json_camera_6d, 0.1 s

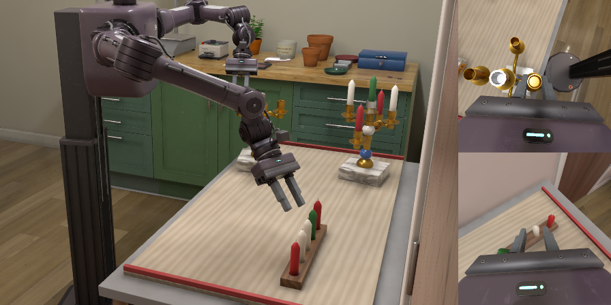R 154 123 1287, 42 86 -27, -79 20 -58, 34. L 38 -208 1869, -7 98 -17, -99 -5 11, 27. Base. Camera 729, 1 -94 -34
{"right": {"position": [0.154, 0.123, 1.287], "rotation": [0.447, -0.462, -0.766, -0.788, 0.203, -0.582], "gripper": 0.034}, "left": {"position": [0.038, -0.208, 1.869], "rotation": [-0.099, -0.179, -0.979, -0.993, -0.050, 0.109], "gripper": 0.027}, "base": [0.000, 0.000, 0.000]}

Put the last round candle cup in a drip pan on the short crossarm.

{"right": {"position": [0.154, 0.149, 1.245], "rotation": [0.394, -0.454, -0.799, -0.836, 0.183, -0.517], "gripper": 0.034}, "left": {"position": [0.038, -0.208, 1.868], "rotation": [-0.099, -0.179, -0.979, -0.993, -0.050, 0.109], "gripper": 0.017}, "base": [0.000, 0.000, 0.000]}
